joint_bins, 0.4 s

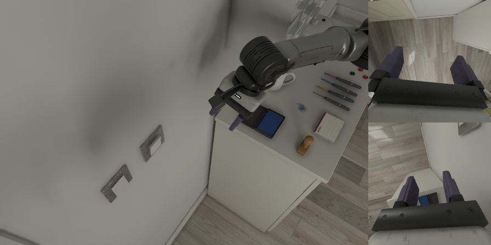R joints 86 22 -75 86 -96 80 -26, 603 -15 1299, 20 35 -92, 98 -5 19, 49. L joints -17 119 26 117 -70 64 24, 463 371 1396, 35 -10 -93, -25 -97 1, 94. Torso joints 544. Camera 438 347 1893, 34 -41 -85, -80 -59 -3

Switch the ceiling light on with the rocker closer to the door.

111 104 123 124 77 83 194 1 128 128 128 128 128 128 128 255 128
